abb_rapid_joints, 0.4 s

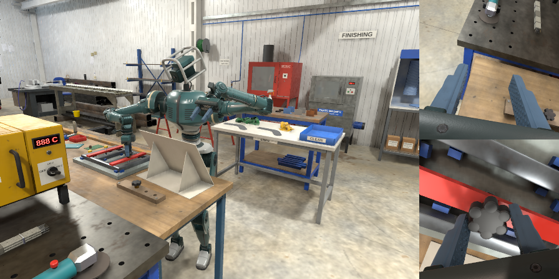R joints 45 69 -55 134 -106 94 129, 314 -260 90, 0 1 -100, -93 -37 0, 46. L joints 118 72 -93 116 -106 60 40, 535 290 396, 83 -17 -53, -19 -98 2, 49. Torso joints 435. Base. Camera 1540 701 619, -90 -32 -28, -34 94 2
T_ROB_R: MoveAbsJ [45.3,68.9,-55.2,134.5,-105.6,94.4,128.5], vmax, fine, tool0;
T_ROB_R: g_MoveTo 46.1;
T_ROB_L: MoveAbsJ [117.6,72.1,-92.8,115.8,-105.7,59.6,40.3], vmax, fine, tool0;
T_ROB_L: g_MoveTo 49.3;
Set_torso [434.5];
Set_base [0.0,0.0,0.0];

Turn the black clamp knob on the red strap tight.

T_ROB_R: MoveAbsJ [45.3,68.9,-55.1,134.5,-105.6,94.4,129.9], vmax, fine, tool0;
T_ROB_R: g_MoveTo 60.1;
Set_base [0.0,0.1,0.0];
